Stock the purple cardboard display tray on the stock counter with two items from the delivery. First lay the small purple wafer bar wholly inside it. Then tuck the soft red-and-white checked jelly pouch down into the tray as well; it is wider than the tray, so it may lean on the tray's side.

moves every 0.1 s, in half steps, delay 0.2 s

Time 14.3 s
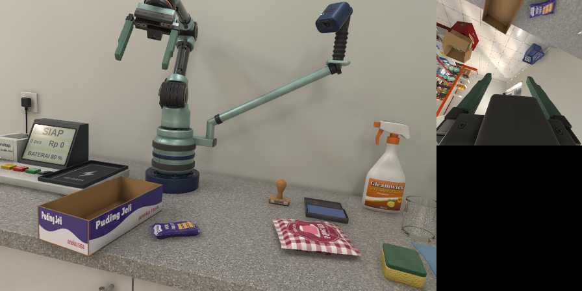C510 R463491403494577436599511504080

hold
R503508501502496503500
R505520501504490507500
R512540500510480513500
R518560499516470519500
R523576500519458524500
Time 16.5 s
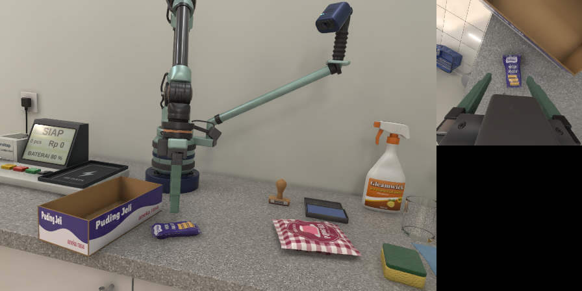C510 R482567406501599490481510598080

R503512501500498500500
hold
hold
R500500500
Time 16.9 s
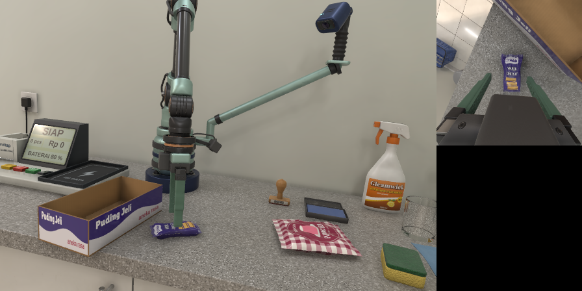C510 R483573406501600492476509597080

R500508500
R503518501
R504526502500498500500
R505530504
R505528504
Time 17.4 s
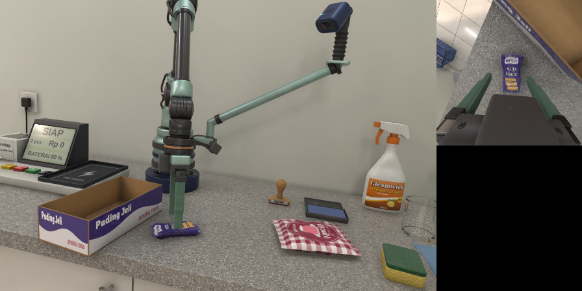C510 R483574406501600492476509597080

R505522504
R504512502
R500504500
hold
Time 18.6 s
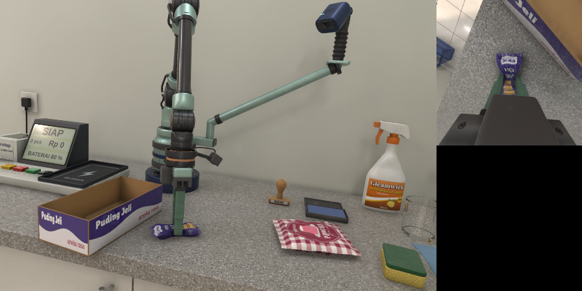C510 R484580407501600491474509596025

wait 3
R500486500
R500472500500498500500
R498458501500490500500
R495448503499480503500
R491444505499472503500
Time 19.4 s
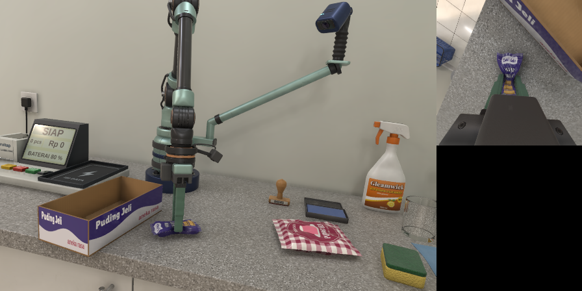C510 R484578407501600491474509596025

R487448505500466504500
R480450509500464504500
R473450513500464504500
R462452518500464504500
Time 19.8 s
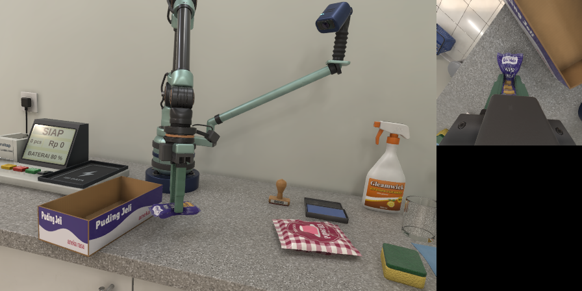C510 R482565408501600491453508588025

R452456521500462504500
R439464526500462504500
R429474532501464506500
R419486536501464506500
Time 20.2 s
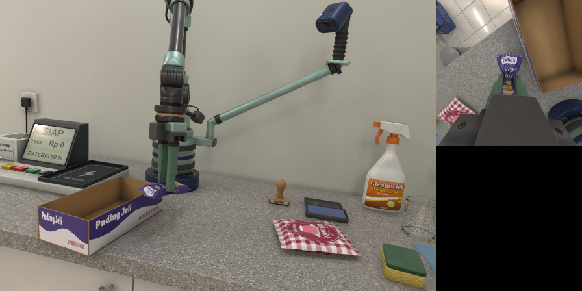C510 R474556411500600491431507572025

R415496538501464506500
R422508536501468506500
R430516531501472506500
R448520521
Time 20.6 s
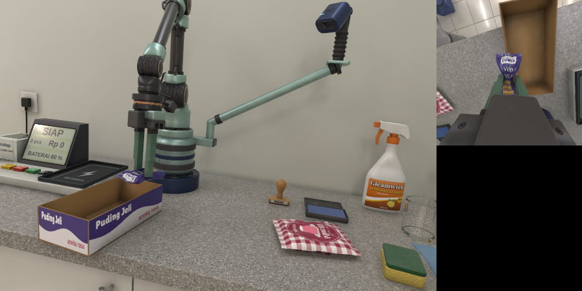C510 R458553419499600492415503552025

R466522513501494502500
R483514507
R492504502
hold
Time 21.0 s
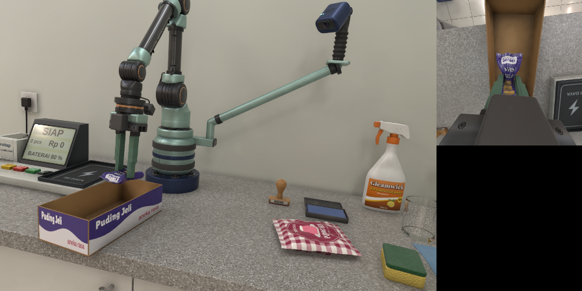C510 R450557423498600492410501544025

hold
R500512500
R501528502
R499550503
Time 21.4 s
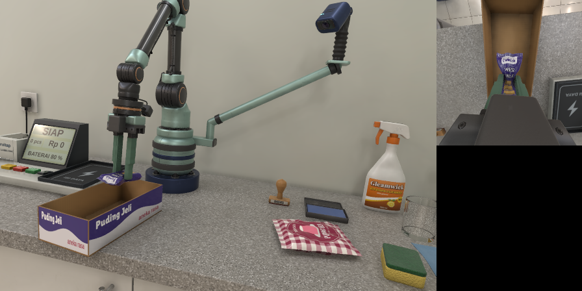C510 R449557423497600492410501544025

R499564503
R499566503
R501558502
R500544500
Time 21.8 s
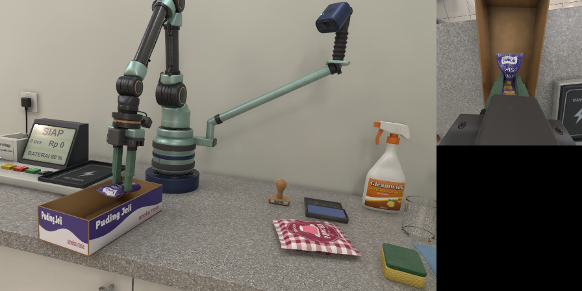C510 R449567423497600492410501544025

R500532500
R500524500
R500520500500500500527
R500512500
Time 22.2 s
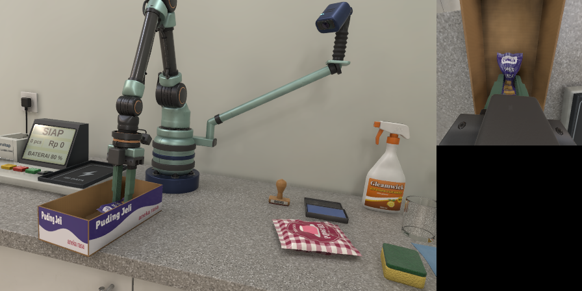C510 R449577424497600492410501544025

R500504500
hold
hold
hold
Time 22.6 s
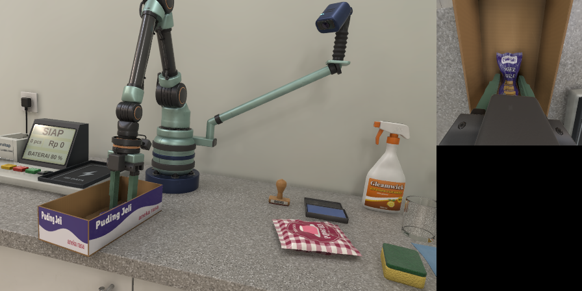C510 R449579424497600492410501544052

hold
hold
hold
R500486500
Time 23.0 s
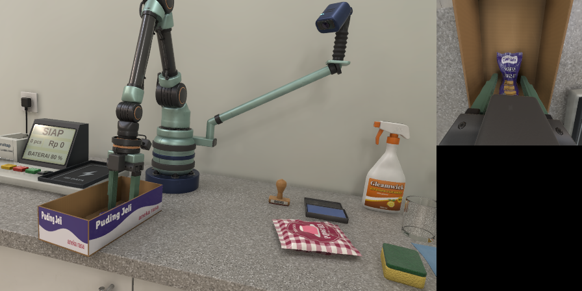C510 R449579424497600492410501544052

R500466500
R500440500
R503420498500500500528
R518414494498492501500
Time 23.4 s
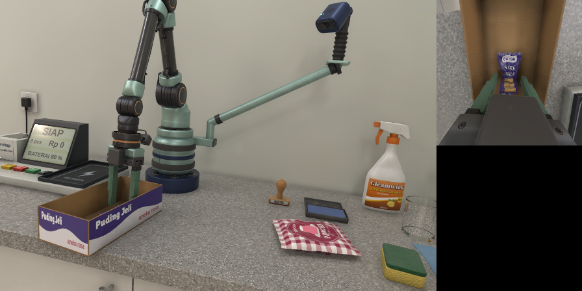C510 R449573424497600492410501544052

R535420489498484501500
R554444482497474502500
R569470476494466501500
R579488473490462503500
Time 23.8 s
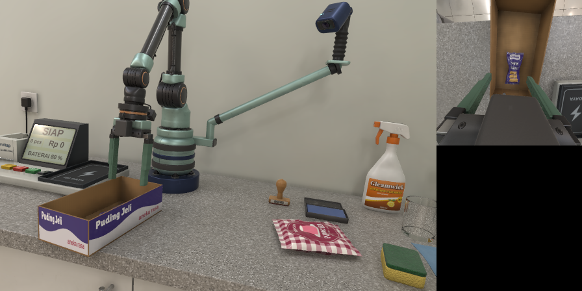C510 R454558422498600490407501537080

R580492474489462502500
R583496475488462503500
R585498476487462501500
R588500476487462501500
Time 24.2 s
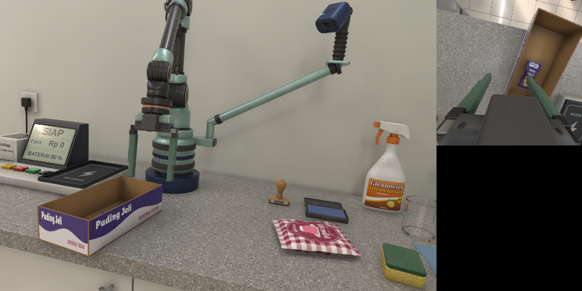C510 R468555417500599483401501510080

R592500479486462499500
R595500480486462499500
R598500482486462499500
R601502483485462497500
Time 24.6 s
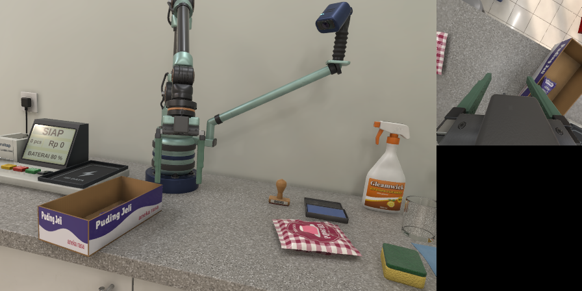C510 R488555412506596474402500480080

R605504485485462497500
R607506489484462496500
R611506491484464496500
R614508494483464494500
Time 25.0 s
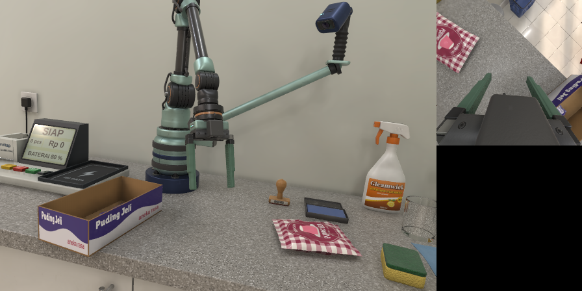C510 R508555408515593466411498454080

R618510496483464494500
R622514498483464494500
R624516502482464492500
R626520505482464492500
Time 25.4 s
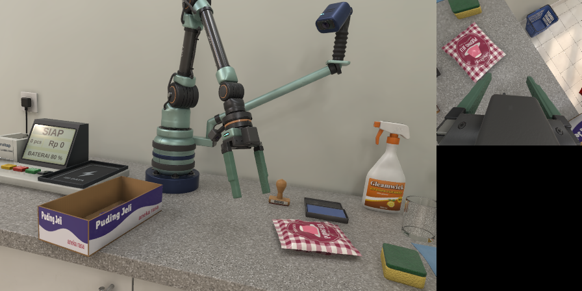C510 R530557407528588461426494433080

R622524510483468491500
R608528511484472493500
R589532513487478494500
R562534510493486495500
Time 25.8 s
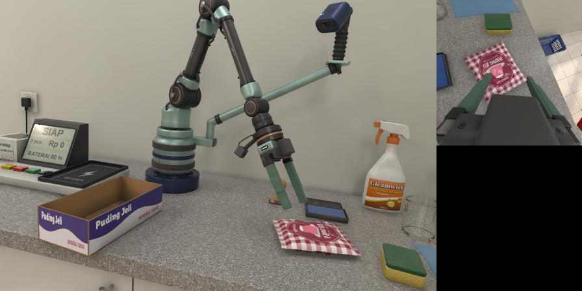C510 R554562407541581459442489419080

R535530508496492498500
R515518505
hold
hold
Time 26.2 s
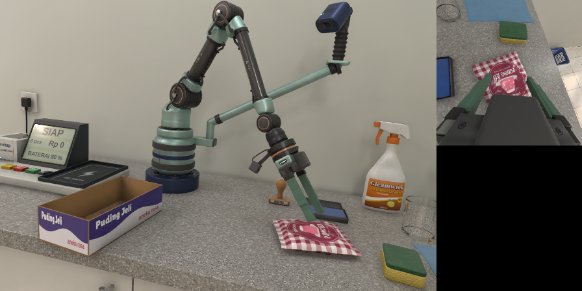C510 R562568409546579460448487415080

hold
R500512500
R499526498
R499538498
R499540498
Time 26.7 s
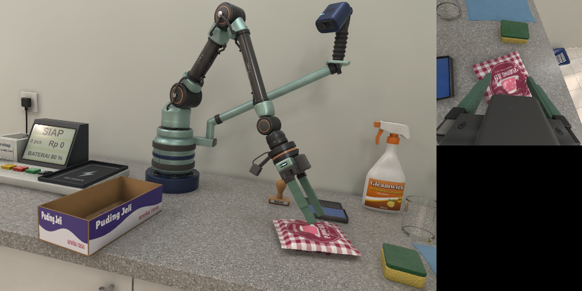C510 R562571409546579460448487415080

R499538498
R499532498
R497520499
hold
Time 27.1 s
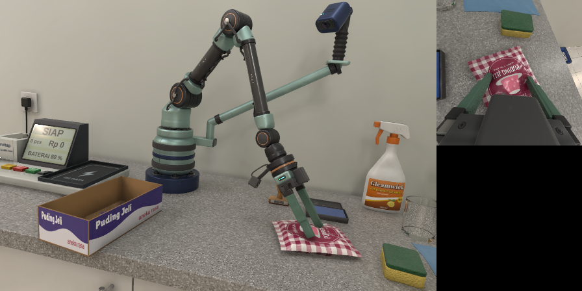C510 R563578408546579459448487416079

hold
R497506499501500502490
R497504499500500500490
R497504499500500500490
R497504499501500502490
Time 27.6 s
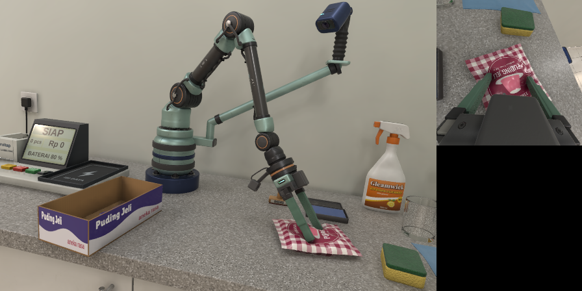C510 R563578408546579459448487416075

R498504501501500502490
R498502501501500502490
R498502501501500502490
R497502499500500500490
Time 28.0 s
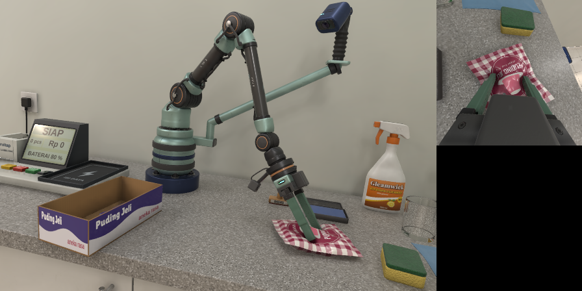C510 R563579408547578459448487416061

R497502499500500500490
R497502499500500500490
R498502501501500502490
R498502501501500502490
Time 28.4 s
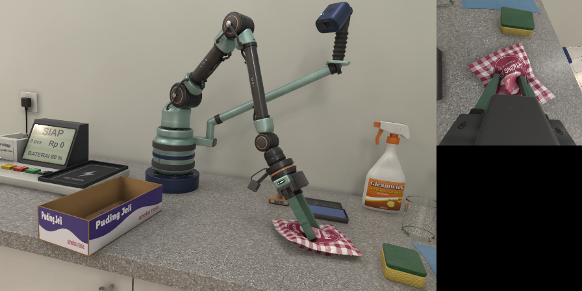C510 R562579408547578459448487416039

R500502500500500500490
R500502500500500500490
R498502501501500502490
R498502501501500502490
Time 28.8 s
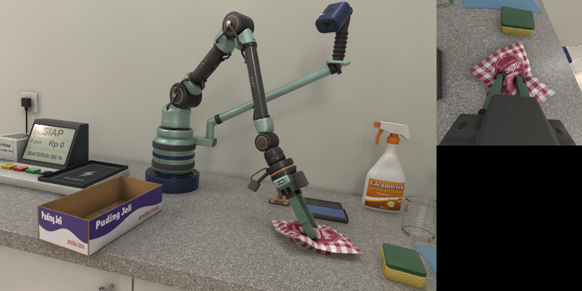C510 R562579408547578459448487416023

hold
hold
hold
hold
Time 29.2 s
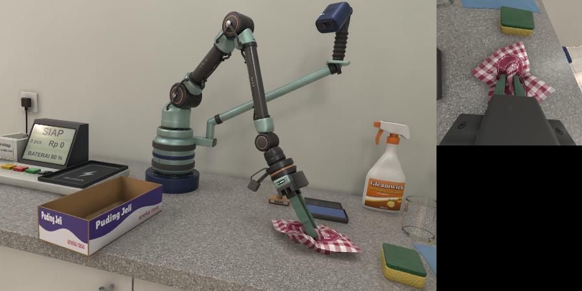C510 R562579408546579459448487416016

hold
hold
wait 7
R498488501
R494474501503502501500
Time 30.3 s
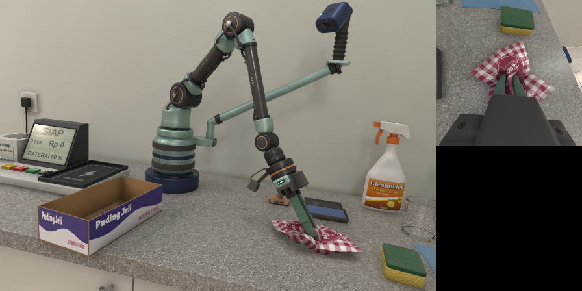C510 R562579408546579459448487416016

R470460501506508503500
R444454500510514506500
R418450499514524504500
R401452497517534502500
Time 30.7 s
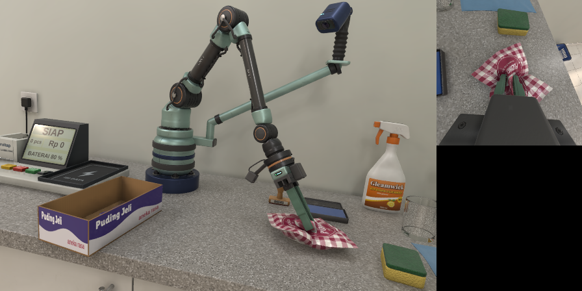C510 R558573409543581460445488417015

R391456496519540501500
R391458496518542499500
R389460495517546497500
R389462495517548497500
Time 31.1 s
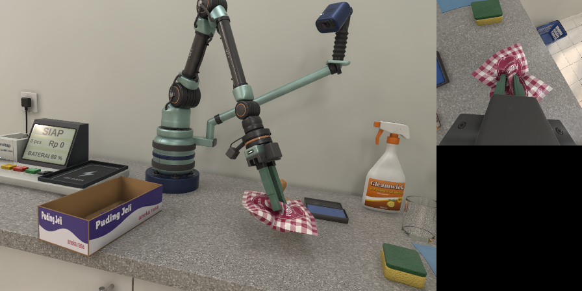C510 R535562409532586461424498435015

R384464496517550497500
R384464496515550498500
R383466494514552496500
R383468494513556495500
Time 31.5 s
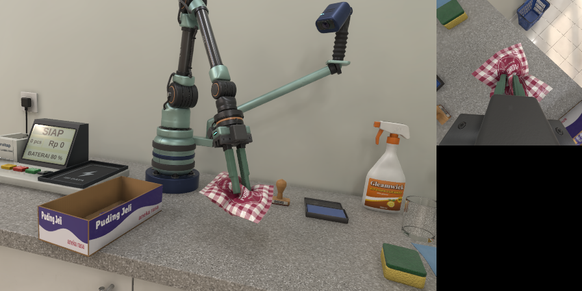C510 R513554409520590462406506465015

R381470495513558495500
R380468496511558496500
R382470497510558494500
R382472497510560494500
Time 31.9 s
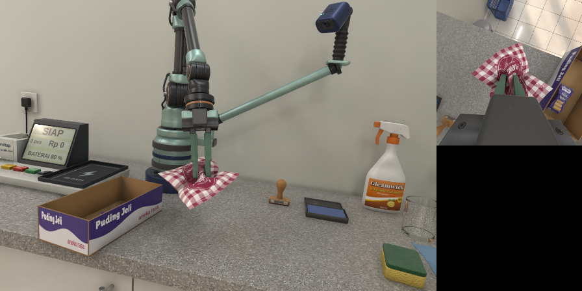C510 R491548408509593465401511505015

R382476497508560493500
R381478498508560493500
R381480498506562494500
R382484500503560494500
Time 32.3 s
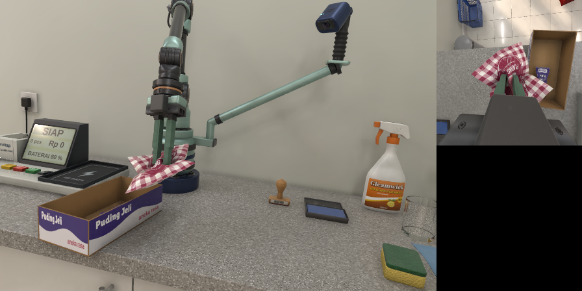C510 R468543408499595469413514546015

R389494500500554496500
R402502499498544497500
R427512498497530499500
R455518498496516500500
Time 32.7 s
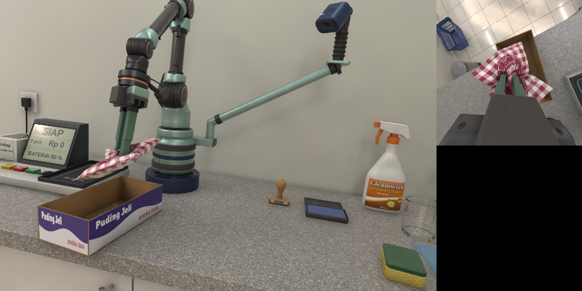C510 R450541408493596472434517574015

R477514500
hold
hold
hold
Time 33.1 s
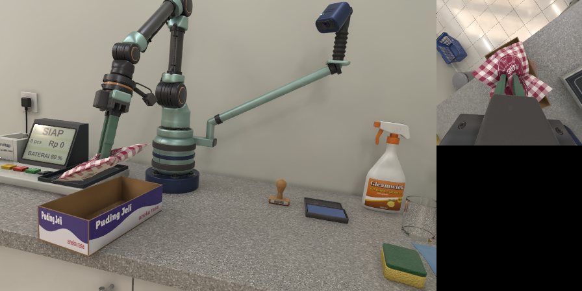C510 R442544408490595471442518580015

hold
hold
hold
hold
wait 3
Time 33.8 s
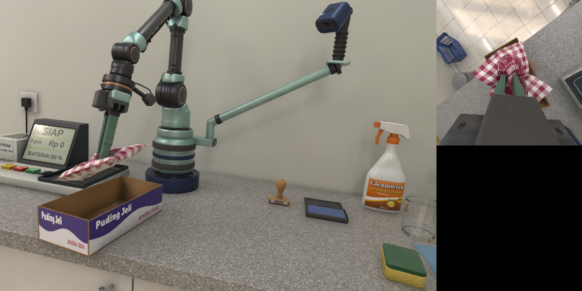C510 R442544408490595471442518580015

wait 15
R500514500
R500534500
R502560499
R502576499
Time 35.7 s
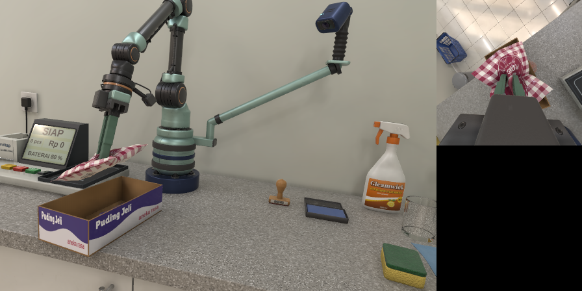C510 R442545408490595471442518580015

R502576499500498500500
R503566501
R502556499
R500550500
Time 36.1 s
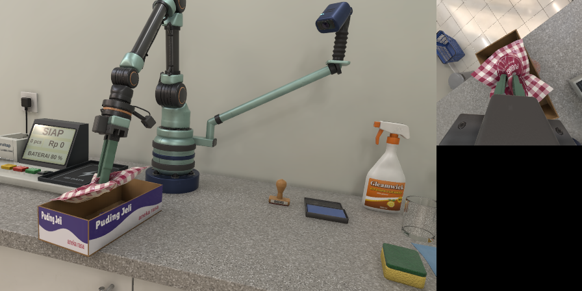C510 R442561407490595471442518579015

R500546500
R500544500
R500538500
R500532500500500500531
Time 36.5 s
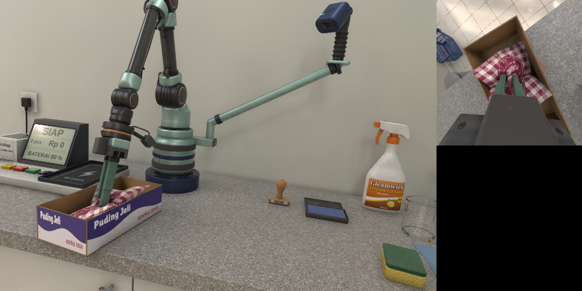C510 R443571407490595471442518579015

R500520500
hold
hold
R499502503
